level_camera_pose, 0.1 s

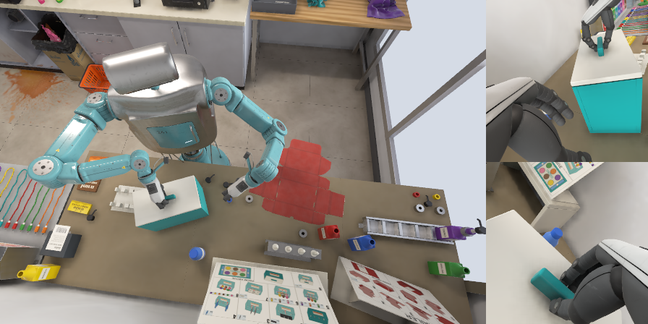R -348 960 220, 0 100 -3, 29 -3 -96, 11, tips 16 33 124, 22 59 126, 5 59 126. L -60 943 263, -29 93 23, 69 3 73, 50, tips 15 -14 124, 21 -79 125, 4 -80 125. Base. Camera 1205, -1 93 38, 100 1 0
R413740305500600497529497404011t500500500i500500500m500500500 L485736316471593523569503573050t500500500i500500500m500500500 B500500500

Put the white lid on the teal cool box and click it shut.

R413742305500600497529497404000t503523491i498484493m500491496 L485736316471593523569503573051
